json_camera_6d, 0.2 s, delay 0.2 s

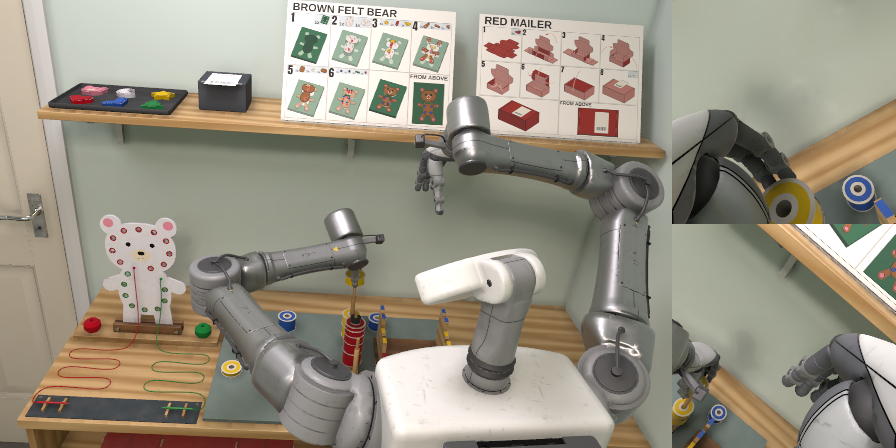R 203 -60 1235, -7 89 45, -11 -46 88, 104, tips 9 -10 133, 25 112 135, 7 113 135, -11 113 131. L 53 138 1520, 10 88 46, 1 46 -89, 48, tips 13 -18 134, 26 -81 135, 7 -83 136, -11 -47 60. Base. Camera 1058, 7 -89 -46
{"right": {"position": [0.203, -0.060, 1.235], "rotation": [-0.991, -0.009, -0.130, -0.112, -0.459, 0.881], "gripper": 0.104, "thumb": [0.009, -0.010, 0.133], "index": [0.025, 0.112, 0.135], "middle": [0.007, 0.113, 0.135], "ring": [-0.011, 0.113, 0.131]}, "left": {"position": [0.053, 0.138, 1.520], "rotation": [0.995, -0.094, -0.042, 0.005, 0.457, -0.889], "gripper": 0.048, "thumb": [0.013, -0.018, 0.134], "index": [0.026, -0.081, 0.135], "middle": [0.007, -0.083, 0.136], "ring": [-0.011, -0.047, 0.060]}, "base": [0.000, 0.000, 0.000]}

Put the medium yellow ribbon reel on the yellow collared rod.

{"right": {"position": [0.203, -0.060, 1.235], "rotation": [-0.991, -0.010, -0.131, -0.112, -0.459, 0.881], "gripper": 0.104, "thumb": [0.009, -0.010, 0.133], "index": [0.025, 0.112, 0.135], "middle": [0.007, 0.113, 0.135], "ring": [-0.011, 0.113, 0.131]}, "left": {"position": [0.053, 0.161, 1.533], "rotation": [0.996, -0.075, -0.043, -0.004, 0.462, -0.887], "gripper": 0.033, "thumb": [0.011, -0.030, 0.132], "index": [0.025, -0.076, 0.134], "middle": [0.006, -0.076, 0.134], "ring": [-0.011, -0.047, 0.060]}, "base": [0.000, 0.000, 0.000]}
